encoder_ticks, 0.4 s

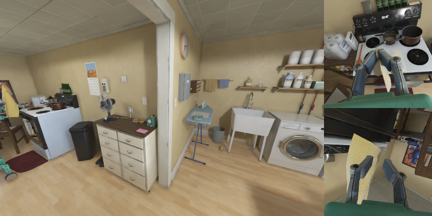R joints 101 -10 45 111 -14 71 138, 439 163 899, 67 72 -17, -74 68 0, 23. L joints 142 34 87 100 -104 -84 -111, 539 192 1416, 90 6 -42, 7 -100 0, 3. Torso joints 291. Base. Camera 82 -2866 1519, 86 43 -28, 44 -90 0
3201,1936,2555,3313,1890,2856,3613,23,3661,2440,3033,3185,862,1089,782,3,291,0,0,2048

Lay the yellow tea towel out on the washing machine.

3192,1933,2552,3292,1885,2844,3616,23,3661,2439,3033,3185,861,1088,781,0,291,0,0,2048
